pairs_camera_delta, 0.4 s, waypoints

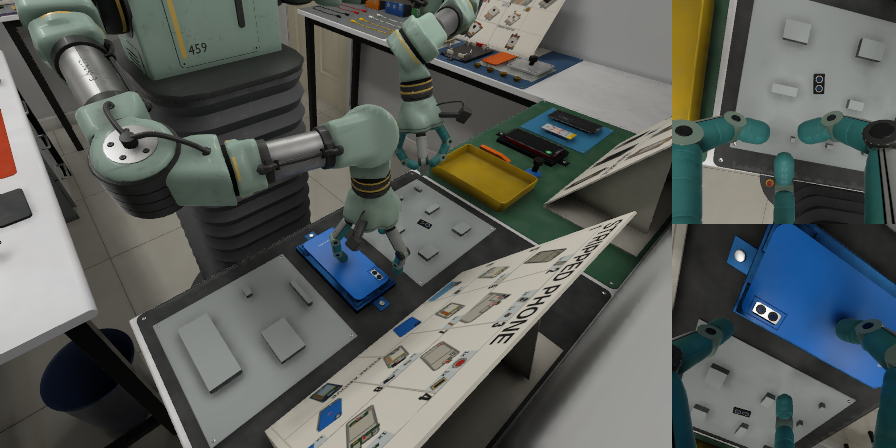R 70 48 639, 11 70 70, -63 -50 60, 98, tips 0 -57 147, 49 29 145, -49 29 147. L 185 -114 733, 21 84 50, -17 53 -83, 27, tips 0 21 133, 19 -11 132, -18 -10 133. Base. Camera 517, 1 -72 -70

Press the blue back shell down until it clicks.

R: position x=+0 y=-8 z=-8 rotation rx=+0.5 ry=+1.4 rz=-1.4 grip=+1 thumb thumb_x=+0 thumb_y=+0 thumb_z=+0 index index_x=+0 index_y=+0 index_z=+3 middle middle_x=+0 middle_y=+0 middle_z=+0 | L: position x=+0 y=+0 z=-1 grip=+1 thumb thumb_x=+0 thumb_y=+0 thumb_z=+0 index index_x=+0 index_y=+0 index_z=+0 middle middle_x=+1 middle_y=+0 middle_z=+0 | base forward=+0 left=+0 turn_left=+0.0
